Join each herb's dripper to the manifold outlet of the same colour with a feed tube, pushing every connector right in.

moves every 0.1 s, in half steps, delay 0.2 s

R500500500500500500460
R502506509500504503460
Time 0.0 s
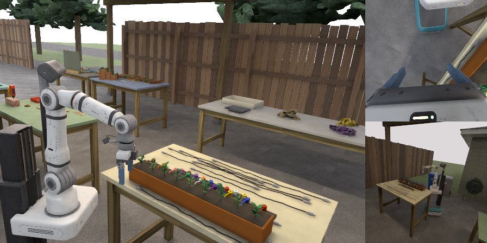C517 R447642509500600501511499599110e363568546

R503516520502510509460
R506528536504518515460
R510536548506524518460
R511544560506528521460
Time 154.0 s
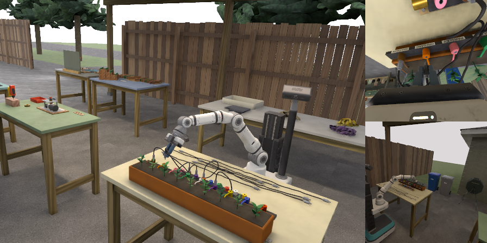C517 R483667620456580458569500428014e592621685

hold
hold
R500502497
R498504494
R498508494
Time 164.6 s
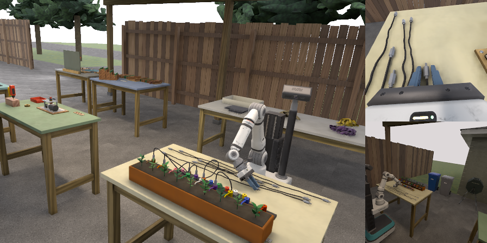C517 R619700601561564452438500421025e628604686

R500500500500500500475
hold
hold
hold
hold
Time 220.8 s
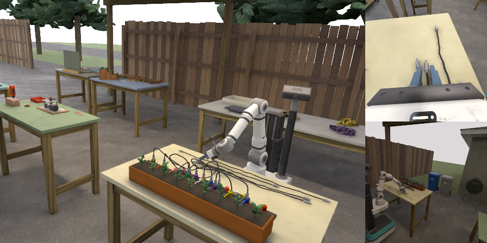C517 R542695683439565546560500580021e635599701

R497520502
R499516498
hold
hold
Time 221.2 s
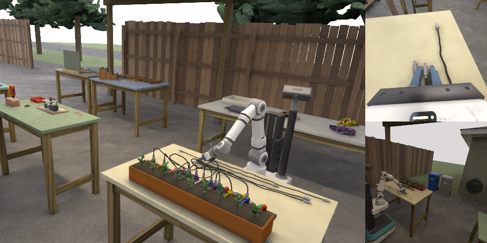C517 R539701686439565546560500580021e631600699

R499502498500498500479
R499498498
hold
R497498500497500500500
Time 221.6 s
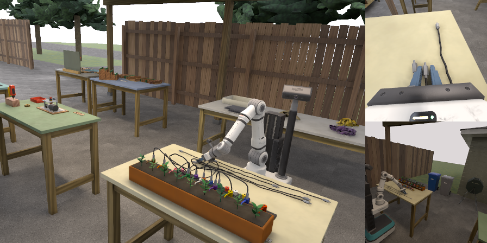C517 R539701686439564546559499580021e630600699

R500498500
hold
hold
hold
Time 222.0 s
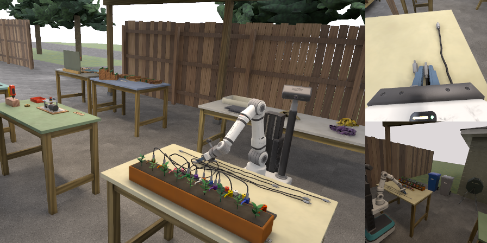C517 R538701686438565545559500581014e631600700

hold
R501486502498506497500
R503472500494512492500
R504456502489520486500
R507448502486524483500
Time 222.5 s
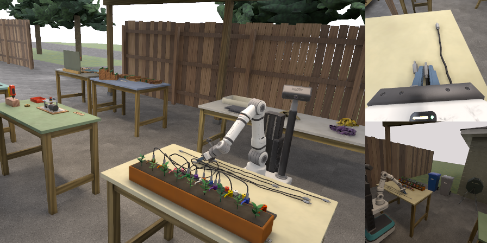C517 R539699686440566546561500579014e631600700

R507440502482528481500
R509436498480530480500
R505436493478530482500
R500438487479530483500
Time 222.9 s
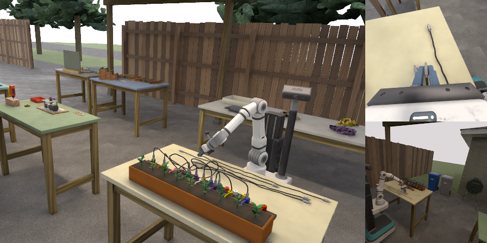C517 R540688686457577547574500568014e634599703

R497444480478532485500
R491448472476532486500
R485454461474530487500
R481456454476530489500
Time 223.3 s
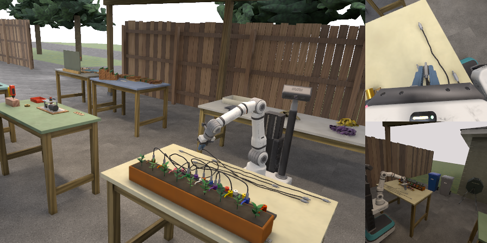C517 R540676683476588541586500550014e633599703

R478460449474530490500
R475460446474530490500
R475460446473530491500
R474462441472530494500
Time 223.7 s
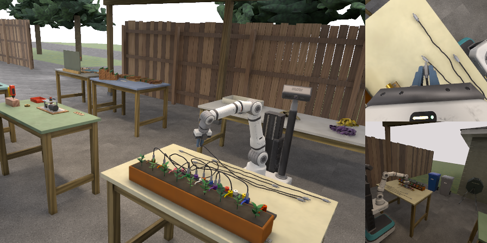C517 R536667673490595529595500531014e625602700

R473466440472530497500
R470468440472530497500
R469472438472532499500
R469474438472532499500
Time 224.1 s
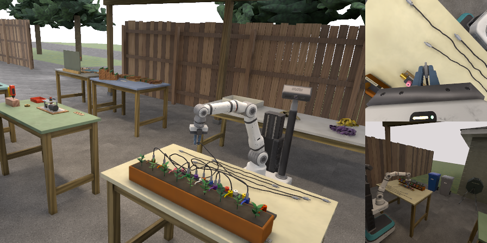C517 R530660662499599512599500511014e616605696

R468476436471530502500
R465480436471530502500
R467490439471530505500
R471500447471530505500
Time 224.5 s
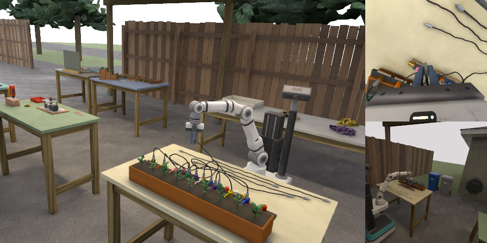C517 R525655651500600495600500492014e608609693

R474516457472530507500
R474528464472530509500
R479544473473530511500
R481554479474530513500
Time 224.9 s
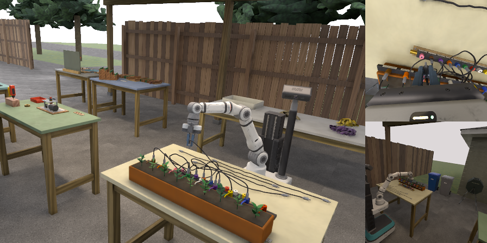C517 R518656639492596475595499468014e606610693

R484564482476530514500
R483564485476530514500
R484562487477528516500
R483556488478526515500
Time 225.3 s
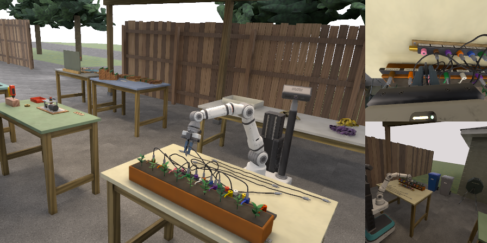C517 R514668634477589461586500449014e611607695

R487550490483524514500
R488540491486520511500
R492530493490516510500
R493522495493510508500
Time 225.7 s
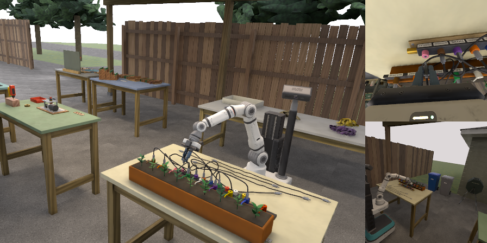C517 R511678632463582456577500436014e614605697

R496514498495506504500
R497504500498502501500
R500500500
hold
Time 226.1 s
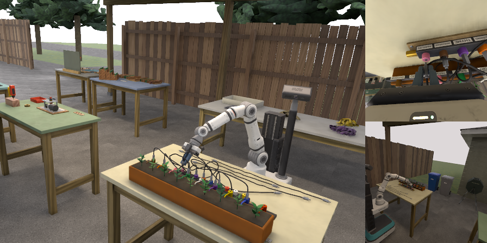C517 R510683631455577455571500429014e615605696

hold
hold
hold
R502504499
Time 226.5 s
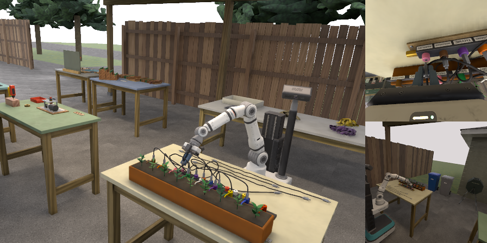C517 R510683631455577455571500429014e615605696

R500508497
R500512497
R500512497
R502514499
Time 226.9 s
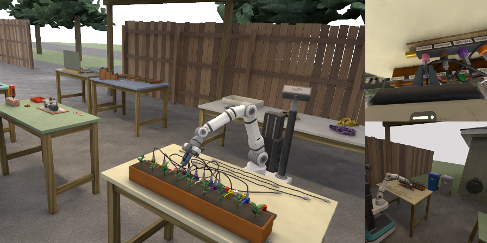C517 R510684631455577455571500429014e615606696

R500516500
R500522500
R499528498502500496500
R499526498
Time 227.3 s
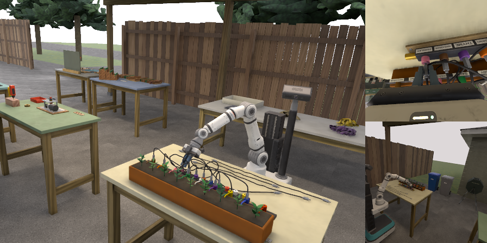C517 R510686631455577455571500429014e614606696

R499530498503500495500
R499530498
hold
R499516498
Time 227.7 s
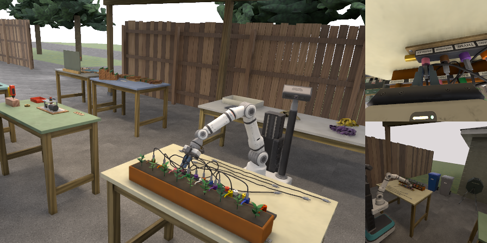C517 R510687631454577455571500429014e613606695

R500508500503500498500
R500504500502500499500
R500500500
hold
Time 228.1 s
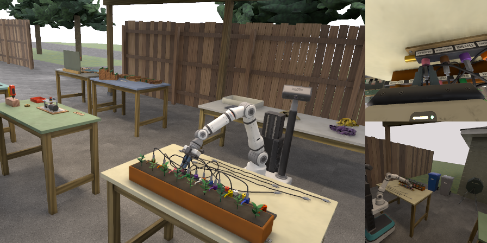C517 R510688631455577455571500429014e613606695

hold
R500488500
R500478503500498500500
R496470514500490500500
